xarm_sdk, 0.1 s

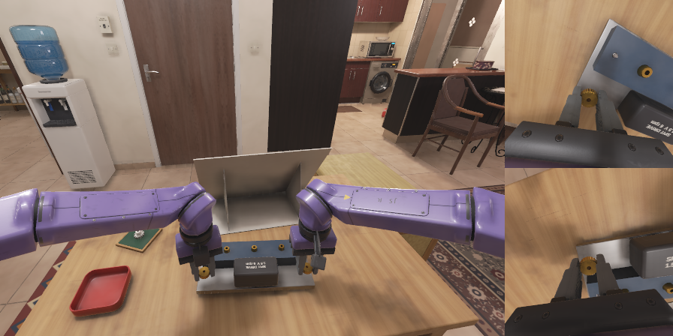R 499 -135 63, 0 0 -100, -6 100 -1, 26. L 485 121 64, 0 0 -100, 33 -95 0, 26. Base. Camera 126 0 568, 86 0 -50, 0 -100 0
right.set_servo_cartesian([499.0, -135.2, 63.5, -179.7, 0.1, -176.7])
right.set_gripper_position(237)
left.set_servo_cartesian([485.0, 120.9, 64.3, 179.7, 0.0, 19.0])
left.set_gripper_position(236)
base.move(0.0, 0.0, 0.0)

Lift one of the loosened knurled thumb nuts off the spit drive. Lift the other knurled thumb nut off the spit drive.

right.set_servo_cartesian([498.8, -135.4, 40.5, -179.7, 0.1, -176.7])
right.set_gripper_position(0)
left.set_servo_cartesian([484.3, 121.1, 41.6, 179.7, 0.0, 19.0])
left.set_gripper_position(0)
base.move(-0.1, 0.0, 0.0)
